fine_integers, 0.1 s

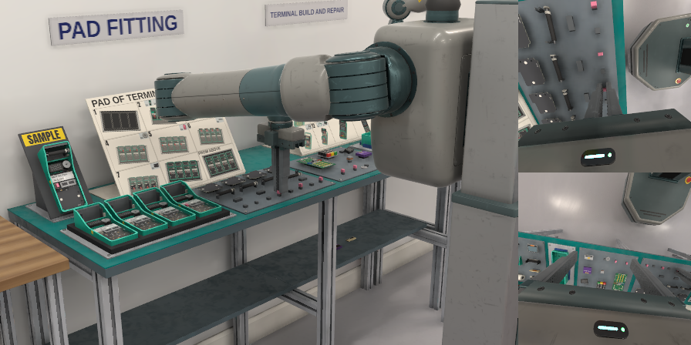R 438 -415 214, 0 0 -100, 0 100 0, 128. L 517 -34 24, 0 0 -100, -100 0 0, 9. Base. Camera -617 1140 572, 69 -66 -30, -70 -72 -1
43752,-41452,21407,-1,-31397,-34,12800,51671,-3417,2395,22206,-22197,-76,946,0,0,0

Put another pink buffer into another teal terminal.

43751,-41467,21399,-1,-31407,-17,12800,51694,-3422,3101,22206,-22197,-86,839,8,-2,-5
